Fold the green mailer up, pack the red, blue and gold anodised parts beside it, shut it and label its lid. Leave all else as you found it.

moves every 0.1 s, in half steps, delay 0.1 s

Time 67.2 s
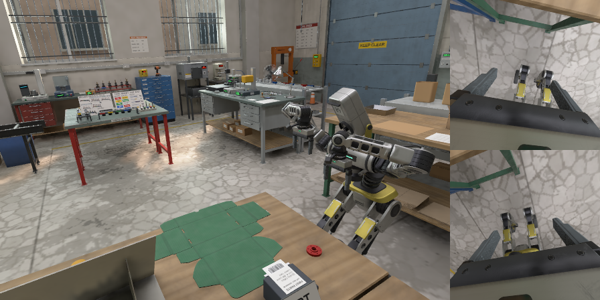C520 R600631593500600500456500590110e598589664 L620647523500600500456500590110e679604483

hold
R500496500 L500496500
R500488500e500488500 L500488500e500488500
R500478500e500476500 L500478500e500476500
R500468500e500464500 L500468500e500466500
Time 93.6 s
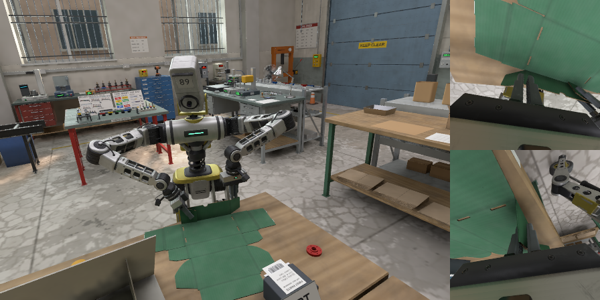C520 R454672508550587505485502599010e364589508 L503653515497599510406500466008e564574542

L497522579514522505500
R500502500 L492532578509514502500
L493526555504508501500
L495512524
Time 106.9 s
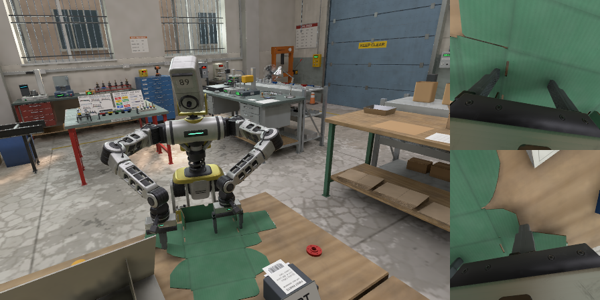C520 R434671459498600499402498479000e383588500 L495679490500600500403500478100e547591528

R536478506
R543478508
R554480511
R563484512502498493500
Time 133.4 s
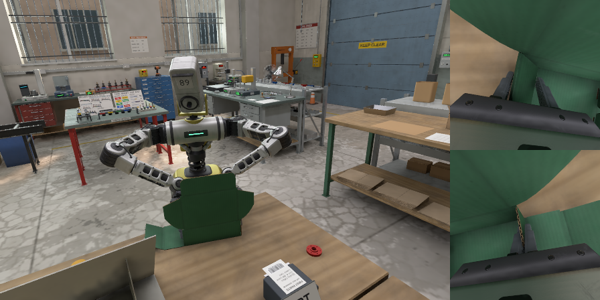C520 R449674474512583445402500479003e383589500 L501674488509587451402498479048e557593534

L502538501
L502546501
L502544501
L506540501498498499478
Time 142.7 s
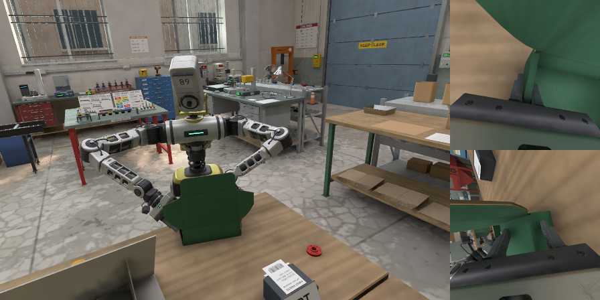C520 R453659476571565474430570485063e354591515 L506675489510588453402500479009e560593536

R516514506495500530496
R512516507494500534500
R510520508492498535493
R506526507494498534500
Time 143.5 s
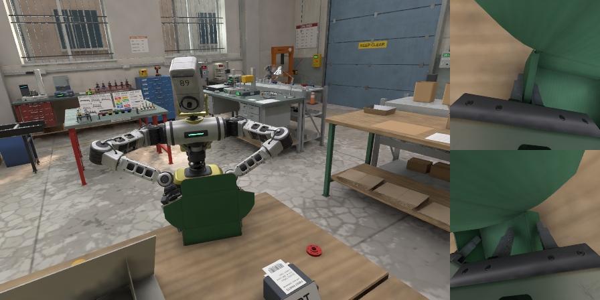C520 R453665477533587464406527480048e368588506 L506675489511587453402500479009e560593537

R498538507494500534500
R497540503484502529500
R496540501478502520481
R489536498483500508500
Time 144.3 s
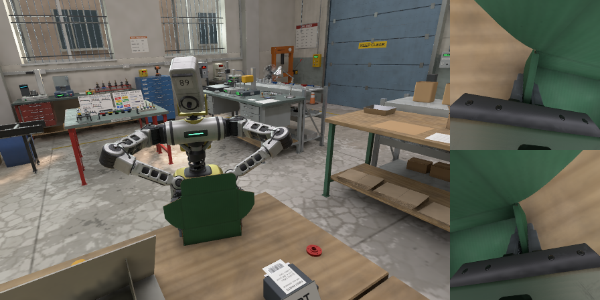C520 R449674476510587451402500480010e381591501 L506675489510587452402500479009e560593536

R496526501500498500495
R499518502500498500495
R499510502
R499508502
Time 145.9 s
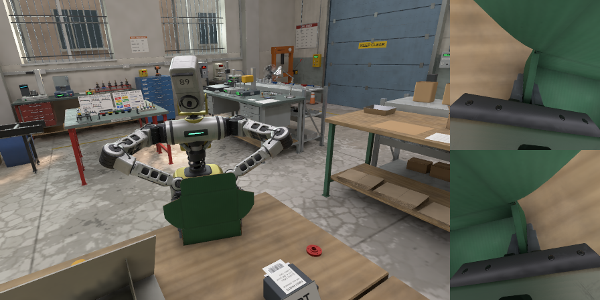C520 R449675477509588453402500480010e381591501 L506675489510587452402500480009e560592536

hold
R488502476496502499500 L492504475498502500500
R475502457496506499505 L482504451498506500505
R468502446496510499500 L477504440498508500500
R468502444496510499500 L480504443498508499500
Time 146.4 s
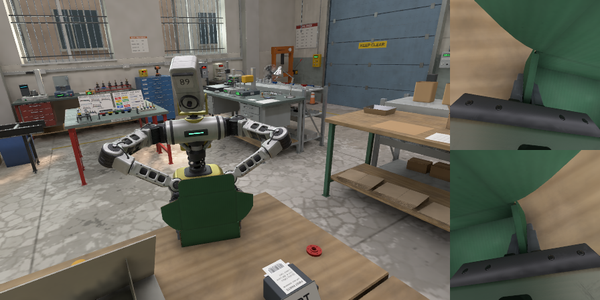C520 R446675472509588453402500482010e378590502 L503675483509587452402500482009e556592533

R467502442496512499500 L480504445498508499500
R463502439496514501500 L480504445498508499500
R460502438496514501500 L480504445498510500500
R461502442496516501500 L482504445498510500500
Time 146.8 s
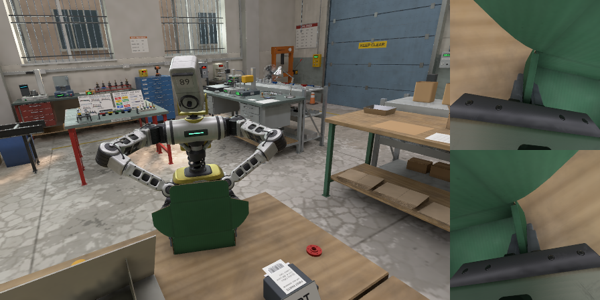C520 R440675462507588452401501487010e376590503 L498675471507587451401500486009e549593528

R471502458 L483504447498512500500
R480502476494510501526 L486504450498510500526
R491496488 L492498469
R497484497496502501500 L499486486
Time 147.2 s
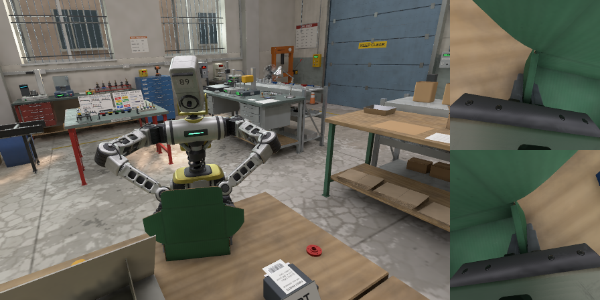C520 R436675456504587451400500492027e375590503 L494675460504587451400500492032e543594526

R497448497 L501450496498502500500
R498412499 L501414498
R494396499500502500500e479440515 L504398501
R481406498504502499508e474444521 L517408502502498500508
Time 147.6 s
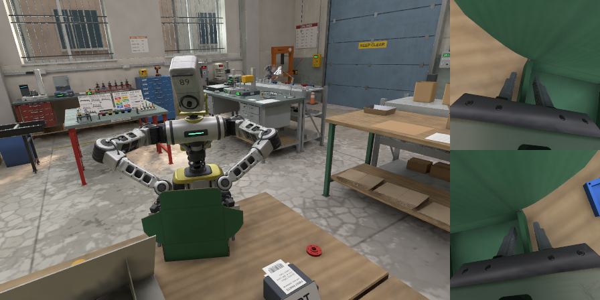C520 R436665455504587450400500493036e373584504 L494665459503587450400499493035e545588527

R447446492510506500500 L551444498502492500500
R412488486514510499515 L584484498502488500514e542484529
R397512484516512498500 L600510498504486501500
R396516486518512500507 L603516500504486501508
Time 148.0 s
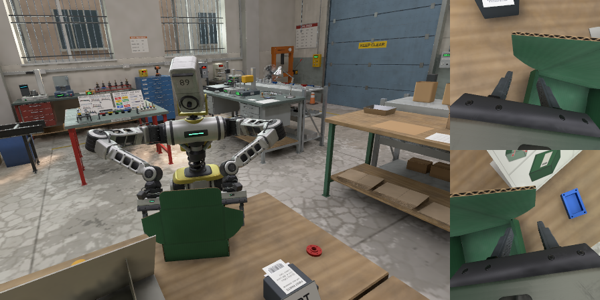C520 R422653454502590457400501499051e361578512 L507653459506587451401500487051e555581533

R396516488518512500500 L605518499504486501500
R396518486518512500507 L603518500504486501508
R394518487518512498500 L602518498504486501500
R396516486516512498507 L602518498504486501508
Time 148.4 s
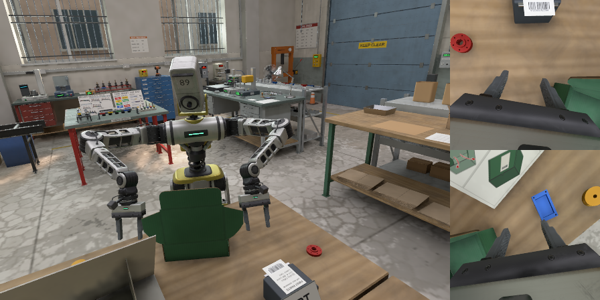C520 R402656451500595468400502507065e354580517 L526656459509589455402499478067e562583538

R396516486516512500500e481508517 L603516500504486501500
R398516488518512500507e492504508 L603516500504486501507
R398514486518512500500 L603518500504486501500
R398516486516512500508 L600516498502486500508
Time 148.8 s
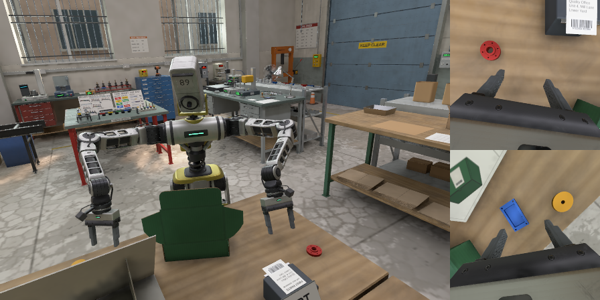C520 R377660448499598482401502517079e349584520 L552660458514590460406499467082e568587545

R400514487516512498500 L598514499502486500500
R411512491514510499500 L589514501504488501500
R443508493510506500500 L558510500502492500500e500504500
R474504496 L527504500500496500500
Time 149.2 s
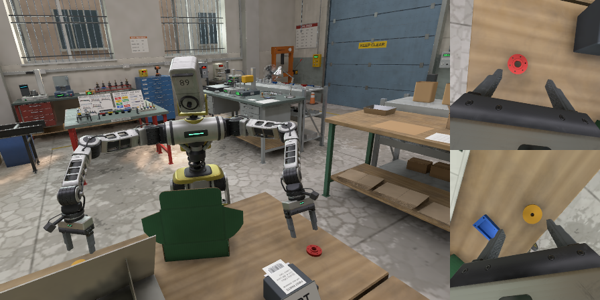C520 R357662446499600494403501525087e351587518 L571663458517591463409500458090e570590546

R493502498
R498502500
hold
hold
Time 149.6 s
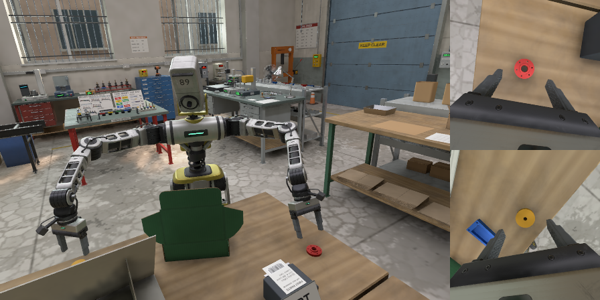C520 R355663446499600495403500525087e352587518 L573663458517591463410500457090e570589546

R501532498500500500491 L504530491500500500492
R501562496500500500490 L508558482500500500491
R501564494 L507560480
R501544496 L506540484
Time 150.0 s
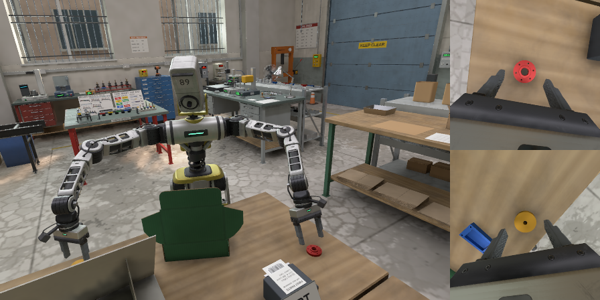C520 R355672445499600495403500525077e354592515 L574672455517592463409500457081e566595542

R500536498 L507532488
R500534498 L505530488
R500520498 L502520491
hold
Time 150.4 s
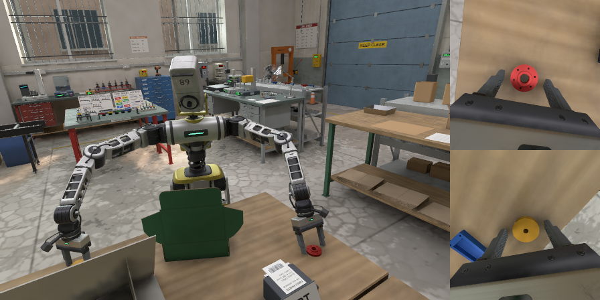C520 R355679445499600495403500525077e356596514 L575678453517592463410500457081e562600539

hold
R500500500500500502460 L500500500500500500460
R500502500500500502460 L500500500500500500460
R500500500500500500460 L500500500500500500460
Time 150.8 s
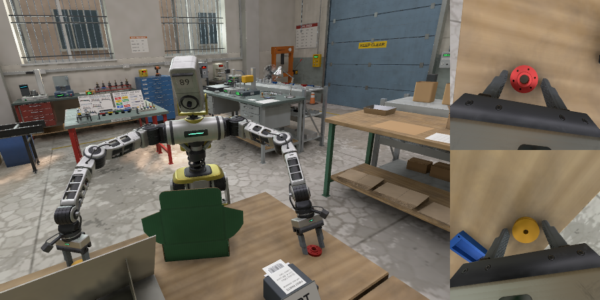C520 R355679445498600495403500525053e356596514 L575678453517591463410500457055e562600539

R500500500500500500490 L500500500500500500490
R500500500500500500490 L500500500500500500490
R500500500500500500490 L500500500500500500490
R500494500 L500494502
R500466500 L499466504
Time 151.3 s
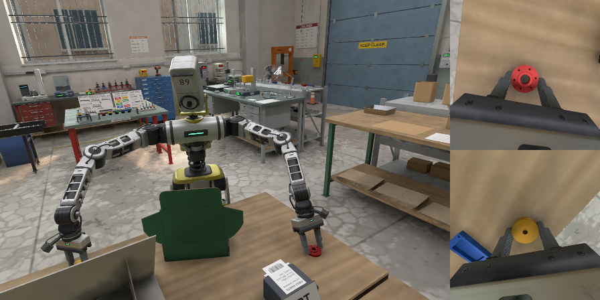C520 R355679445499600495403500525051e356596514 L575678453517591463410500457053e562600539

R500436502 L498434507
R500422502 L496420509
R500428502 L496430507
R500454500 L499456504
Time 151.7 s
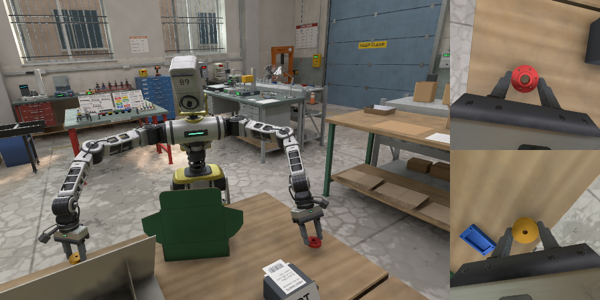C520 R355668445498600495403500525051e353590516 L575667454517591463410500457053e566593543

R500480500 L500480502
hold
R500498500
hold
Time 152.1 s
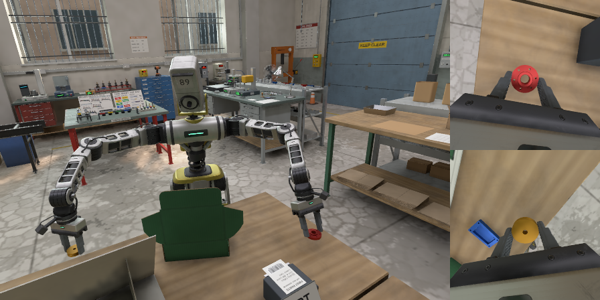C520 R355661445498600495403500525051e352588517 L575660454517591463410500457053e568590544

hold
R534488521e487478515 L459486508500484500500
R570476543 L419472514500470500500
R585470553 L401464518500464498500
R584472556 L404468519500462500500e471462474
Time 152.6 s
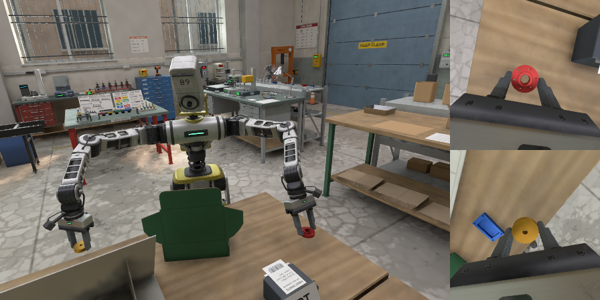C520 R363659449498600495403500525051e349584520 L566658456521591465415500448053e567586543

R585472553 L405470517500462500500
R585470553 L403470517500462500500
R585470553 L401472518500462502500
R585470553e506478499 L401476518500464502500
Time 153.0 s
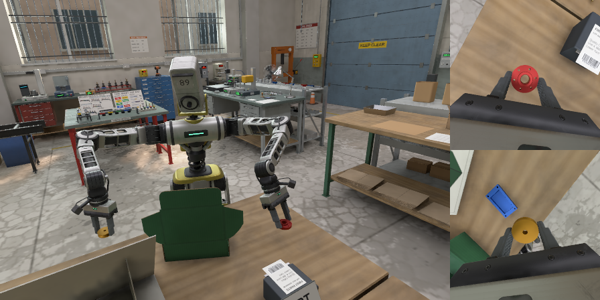C520 R383652462498600495403500525051e346580524 L543650461531591473435500424053e557578535

R585472551 L401484518500464500500
R580472549 L399488518500462500500
R549484531 L397494517500462500500
R517494510 L397498517500464500500
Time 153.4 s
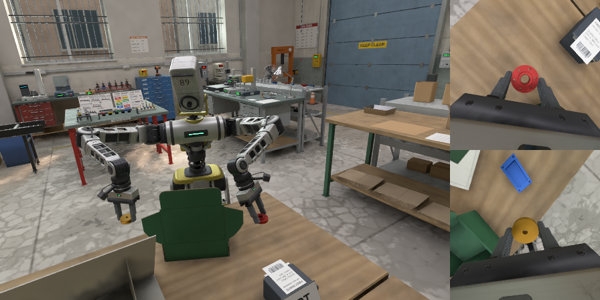C520 R399646472498600495403500525051e348577523 L524647464537591481455500411053e547577529

L397500517500464500500
L397498517500464502500
L397500517500464502500
L399504518500464500500
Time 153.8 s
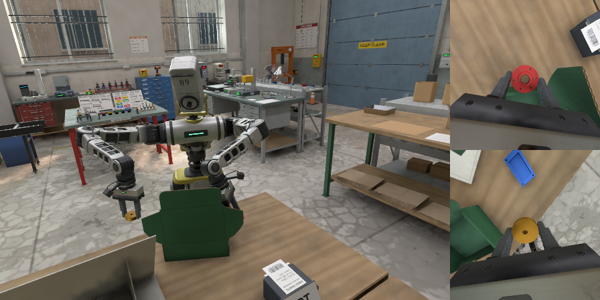C520 R401646473499600495403500525051e349576522 L502646468540591492481500402053e529578522

L411522515500468500500
L429544511500476500500
L460574506500486500500
L488594501498496500500
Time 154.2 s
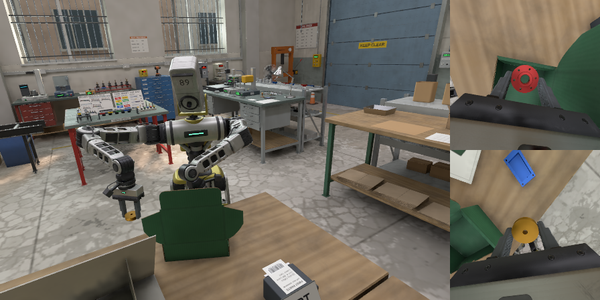C520 R401646473499600495403500525051e349576522 L483651471541591502505500400053e511585519

L502602500
L502596500
L500568500
L498538500
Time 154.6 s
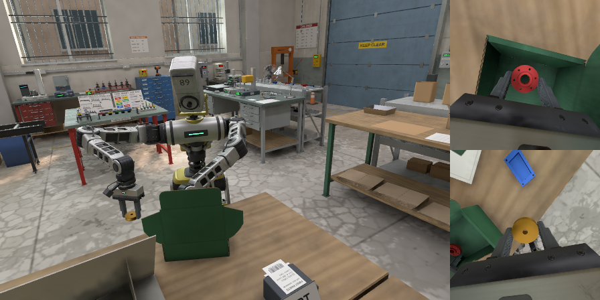C520 R401646473499600495403500525051e349576522 L481672472541591503507500400053e507597519

L500514500
L500504500500500500516
hold
L500500500
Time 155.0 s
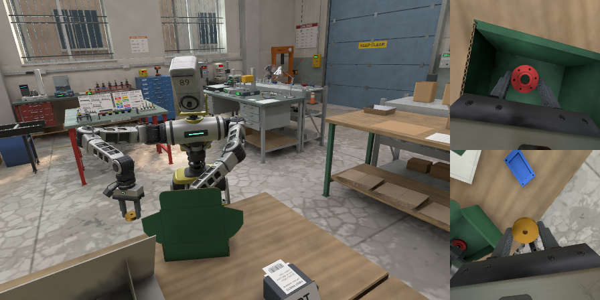C520 R401646473499600495403500525051e349576522 L481677472541591502507500400055e505601519

hold
hold
hold
L500456500
L500412500
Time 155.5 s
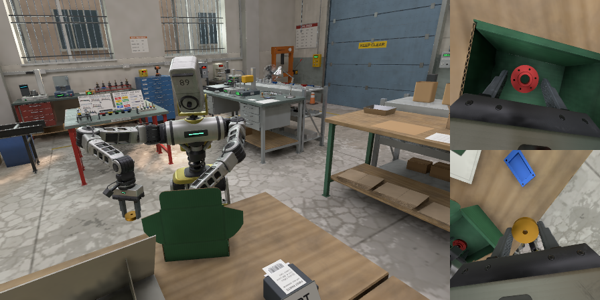C520 R401646473499600495403500525051e349576522 L481674472541591502506500400069e506599519

L504394499500500500500
R506500501500504500500 L507402502502506501500
R540502496500518500500 L526422506506520507500e552438504
R579502493500534500500 L546448509509536510500
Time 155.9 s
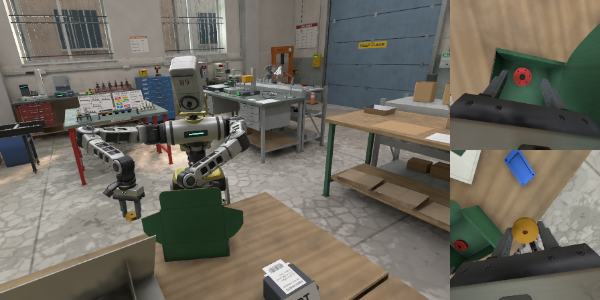C520 R402646473498600495404500528051e349576522 L482655472540592501502500400069e511588518

R597502493500542500500 L558472511509546512500
R599502494500544500500e575480451 L559488512510548514500
R596504495500544500500 L559492512510548514500
R595504493500544498500 L561494512510548514500
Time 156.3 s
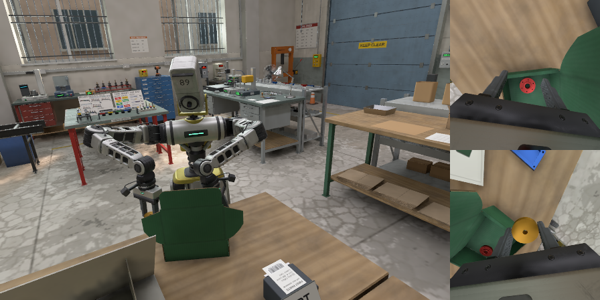C520 R425647471496600496419499559051e368572509 L496649475529596495465506407069e534579523

R597504493500544498500 L559494512510548514500
R593508494500542500500 L557494513510548514500
R573532495498532500500 L559494514512550514500
R549562496498522499500 L559494514512550514500
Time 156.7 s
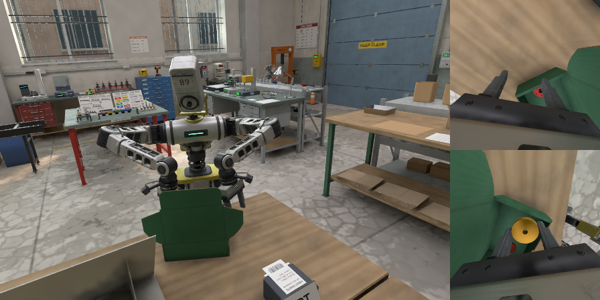C520 R443649470495600497438499579051e381572503 L507648477518598493436506423069e546579528

R522584497500512498500e534536486 L557494515510548514500
R506592499 L557494515510548514500
R500590500 L560494516510550514500
R498584500 L555494515509546512500
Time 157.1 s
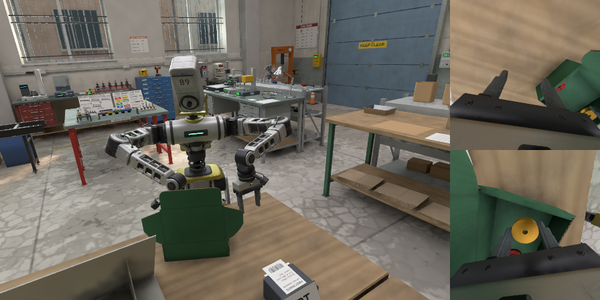C520 R447667469496600498445500583051e390580499 L520647480505600497413503452069e560580537

R498560500 L535494510506528509500
R498534500
R500514500 L500500500502502500500
R500504500500500500514
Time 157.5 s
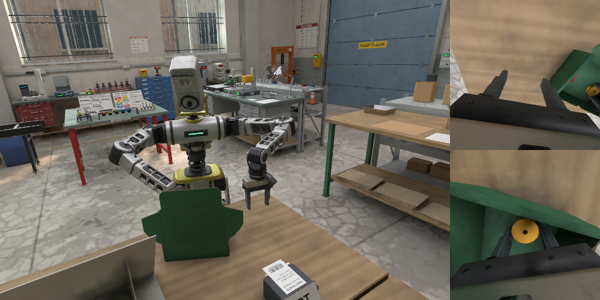C520 R447678469496600497444500583051e392588498 L526646482499600500405499467069e565582542

hold
hold
hold
R500492500
R500456500
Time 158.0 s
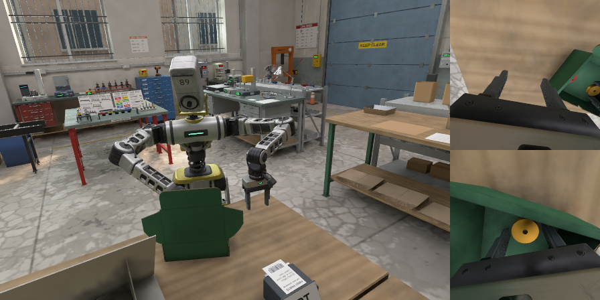C520 R447678469496600497444500583065e393588498 L526646482500600500405500468069e565582542

R500416500
R498396499500498500500
R487402499500494500500
R456434496498480500500e455458517
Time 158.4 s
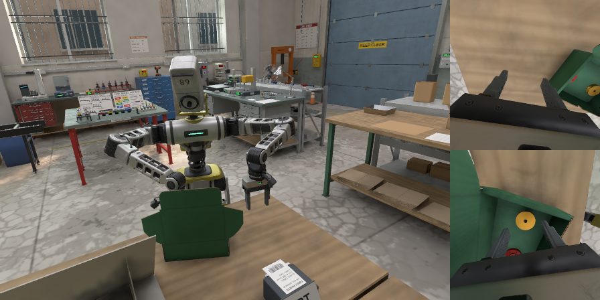C520 R447660469496600497443500582065e389580500 L526646482500600500405500468069e565582542

R424468492497462503500
R405496488497452503500
R398510488497450503500
R401518481497448503500
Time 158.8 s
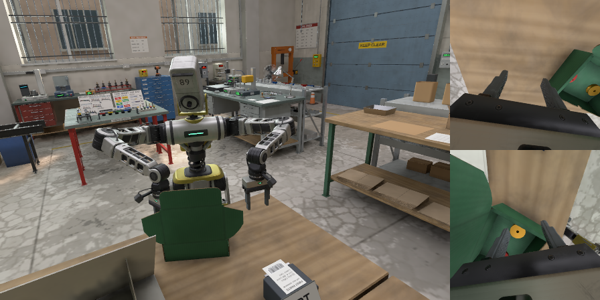C520 R430654467496600493423501563065e376575504 L526646482500600500405500468069e565582542

R405518474497448503506
R407518463497448503500
R410518452494448501505e459514524
R416518442494448501500
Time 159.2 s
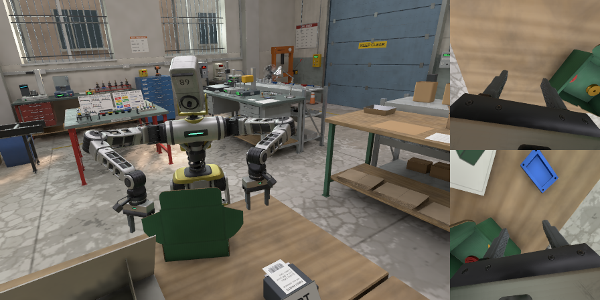C520 R407659460499599488403502525076e359579513 L526646482500600500405500468069e565582542

R423516436495448503506
R427516436495450503500
R432514442495454503500
R456508461496470501500
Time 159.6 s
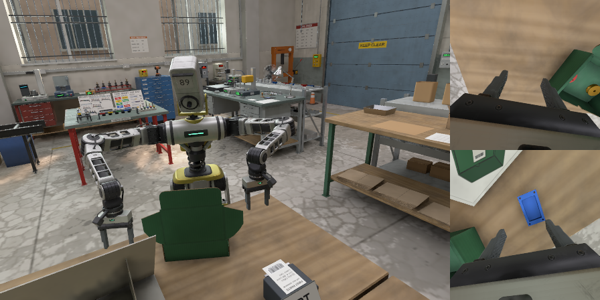C520 R393662448502599485400501493082e356583514 L526646482500600500405500468069e565582542

R481504482498486500500
hold
hold
hold
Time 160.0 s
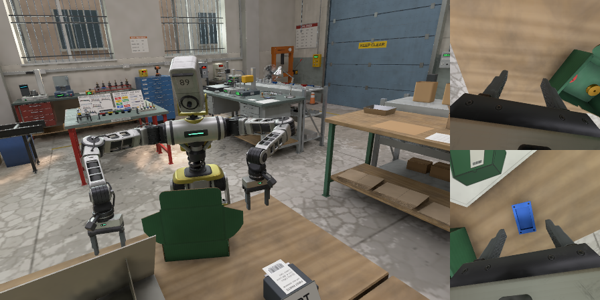C520 R389663444503599484402500482082e356585514 L526646482500600500405500468069e565582542

hold
R503532495500500500494
R506560490
R504562491
R504544491
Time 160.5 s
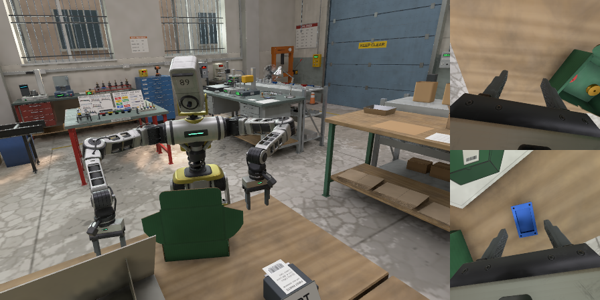C520 R389669443503599485402500482076e358588512 L526646482500600500405500468069e565582542

R502536493
R501532496
R500520498
hold
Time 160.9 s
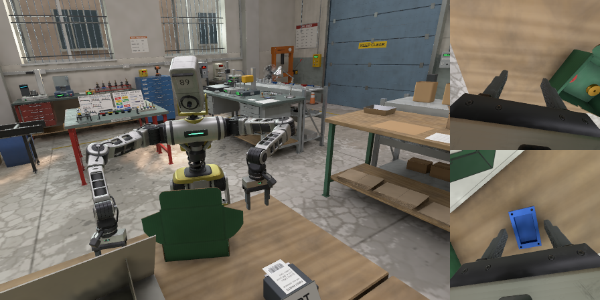C520 R390678442503599485402500482076e362593510 L526646482500600500405500468069e565582542

R500500500
R500500500500500500460
R500502500500500500460
R500500500500500500460
